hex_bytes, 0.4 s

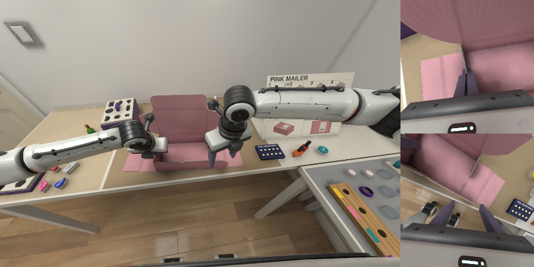R 80 420 270, 0 99 12, 91 -5 40, 76. L -184 504 348, -1 92 39, 100 -1 3, 3. Base. Head -3 47. Camera 1322, 0 73 68, 100 0 0

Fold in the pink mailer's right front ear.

6C383FA278177DAC30B77800800800800800800FFC800800800800800
